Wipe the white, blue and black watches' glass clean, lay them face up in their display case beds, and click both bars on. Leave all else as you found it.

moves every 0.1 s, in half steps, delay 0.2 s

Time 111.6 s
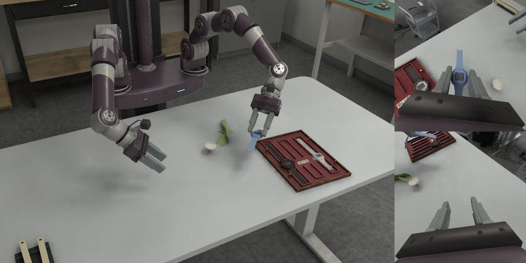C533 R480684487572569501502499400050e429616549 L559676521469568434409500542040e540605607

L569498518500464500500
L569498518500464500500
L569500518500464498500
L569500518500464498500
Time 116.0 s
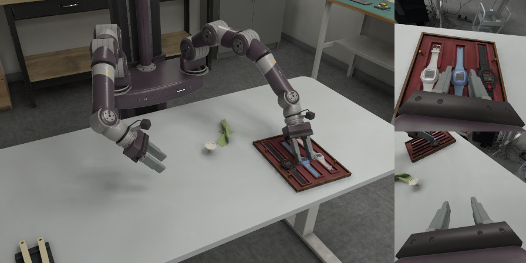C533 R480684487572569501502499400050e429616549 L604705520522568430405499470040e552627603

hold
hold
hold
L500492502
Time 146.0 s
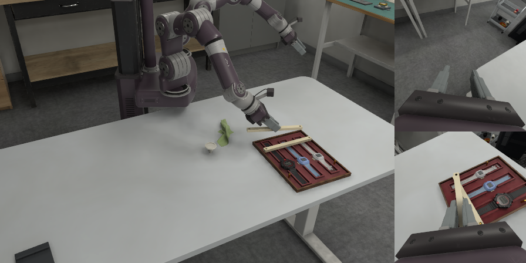C533 R581689549573568507510500400015e506600579 L645683722572568485479499402050e545609716

hold
hold
R520500469500492500500
R543502436500482500500
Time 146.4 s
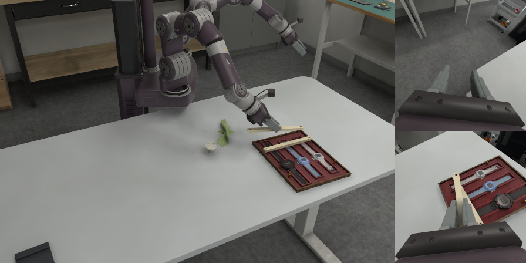C533 R582689549573568507510500400015e506600579 L645683722571568484479499402050e546610716

R552506423500480500500
R552504423498482498500
R550500426498482498500
R548502426498480498500
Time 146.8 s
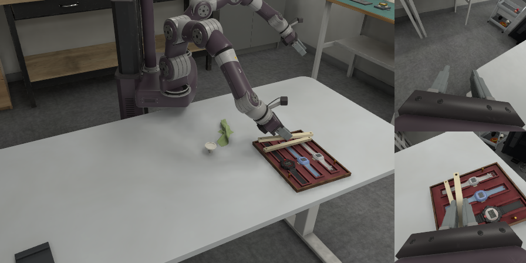C533 R591691535571568517522501403015e514606568 L646683722571568485479499402050e546610716

R544514430498482498500
R539522440500486498500
R524516465500492498500
hold
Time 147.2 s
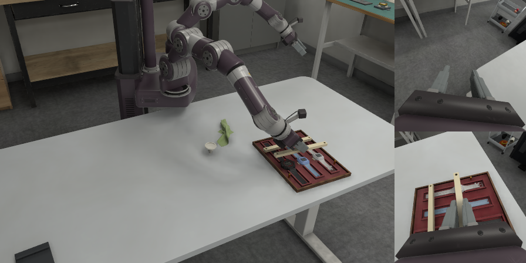C533 R601693520568568527537501407015e523619553 L645683722571568485479499402050e545610716

hold
hold
hold
hold
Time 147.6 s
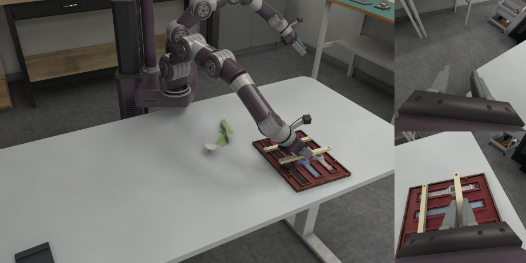C533 R603695517568568528538500408015e525626549 L645683722571568485479499402050e545610716

R521508483
R540520468500498500500
R533530474
R517528487498500500500
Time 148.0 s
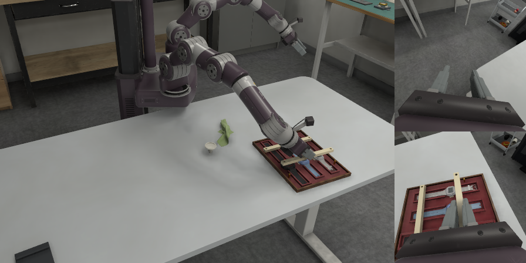C533 R607696515567568529539501408015e526628548 L645683722572568485479499402050e546610716

R504512496
hold
hold
hold
